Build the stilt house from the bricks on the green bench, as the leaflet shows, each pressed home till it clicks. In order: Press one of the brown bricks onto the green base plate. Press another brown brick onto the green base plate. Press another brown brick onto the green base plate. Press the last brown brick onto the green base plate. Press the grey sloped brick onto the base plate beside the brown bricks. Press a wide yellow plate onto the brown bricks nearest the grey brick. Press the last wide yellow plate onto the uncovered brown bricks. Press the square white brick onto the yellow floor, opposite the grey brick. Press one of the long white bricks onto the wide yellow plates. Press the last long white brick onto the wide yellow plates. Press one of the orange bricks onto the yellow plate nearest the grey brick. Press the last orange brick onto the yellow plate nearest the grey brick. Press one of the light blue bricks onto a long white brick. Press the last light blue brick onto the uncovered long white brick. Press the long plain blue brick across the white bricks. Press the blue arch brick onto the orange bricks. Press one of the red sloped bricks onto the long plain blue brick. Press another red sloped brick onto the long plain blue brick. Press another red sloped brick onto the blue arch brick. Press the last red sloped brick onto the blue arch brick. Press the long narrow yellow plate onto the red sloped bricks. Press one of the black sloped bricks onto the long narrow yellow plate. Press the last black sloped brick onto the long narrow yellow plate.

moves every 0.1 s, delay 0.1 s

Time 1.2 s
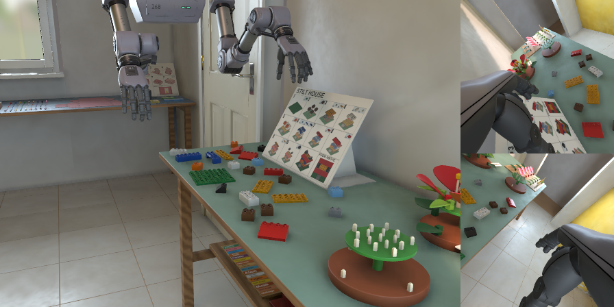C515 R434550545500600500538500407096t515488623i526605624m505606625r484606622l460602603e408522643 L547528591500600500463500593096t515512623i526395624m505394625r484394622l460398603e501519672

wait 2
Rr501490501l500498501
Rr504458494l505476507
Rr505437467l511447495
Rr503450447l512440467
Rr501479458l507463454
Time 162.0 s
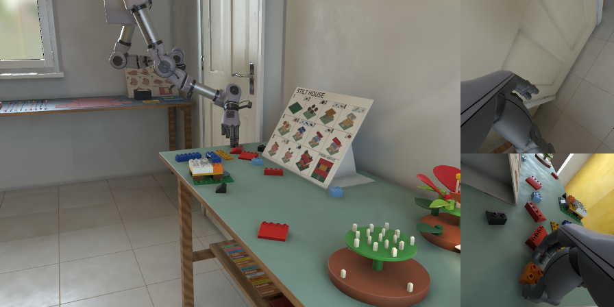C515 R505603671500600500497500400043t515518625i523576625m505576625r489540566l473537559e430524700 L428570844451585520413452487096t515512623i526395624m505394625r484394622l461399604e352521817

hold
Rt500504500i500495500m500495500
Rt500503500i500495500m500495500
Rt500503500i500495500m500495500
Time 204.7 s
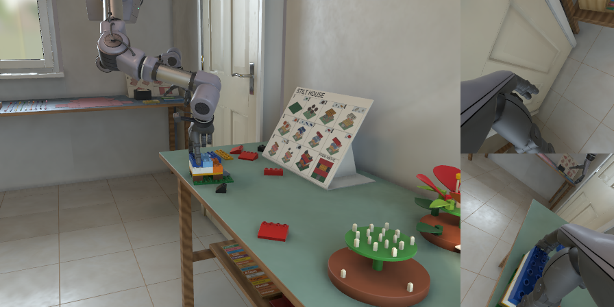C515 R472589567500600500479500598093t515492624i525601626m505600625r488543556l472540551e413506568 L431570775451585521413452488096t515512623i526395624m505394625r484394622l461399604e355521750

Ri500501500m500501500
hold
R500500500t500499500i500501500m500503500
Rt500498499m500504500
Rt500498499m500503500
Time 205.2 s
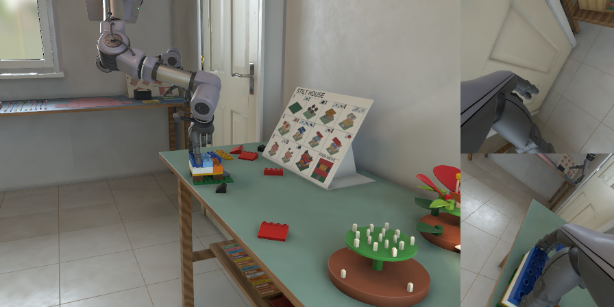C515 R472589567500600500479500598096t515489623i526603625m505603625r488543556l472540551e413506568 L431570775451585521413452488096t515512623i526395624m505394625r484394622l461399604e355521750

Rr500499501l500500501
R500495500i500501499m500502500r500498505l500499504
R500486500i500502499r500497506l500499504
R499482502t500507502i500497500m500496500r500498508l501498507
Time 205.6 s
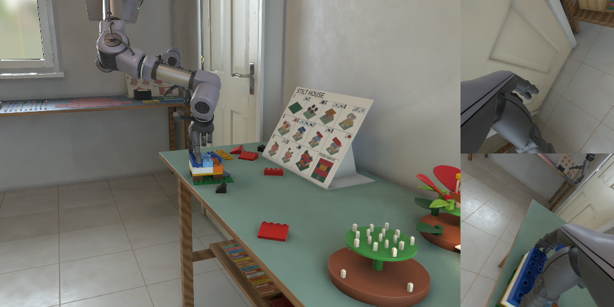C515 R472587568500600500479500598096t515488623i526604625m505606625r488541560l473539554e412505566 L431570775451585521413452488096t515512623i526395624m505394625r484394622l461399604e355521750

R498483508t500510502i499493501m500491500r500499506
R495490517t500513501i499492501m500489500
R493497524i499494500m500495500
R493503522i500495500m500495500
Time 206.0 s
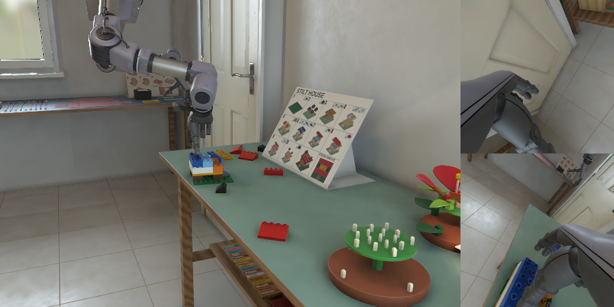C515 R470582574500600500479500598079t515501626i525595626m505595625r489540566l473537559e406502563 L431570775451585521413452488096t515512623i526395624m505394625r484394622l461399604e355521750

R496509514500500499500t500500499i500499500m500499500
R499511507t500501500i500495501m500493500r500500499l500500499
R500508503t500498499i500499500m500499500r500501500l500500501
R499507501t500502500i500499500m500498500r500500499l500500501
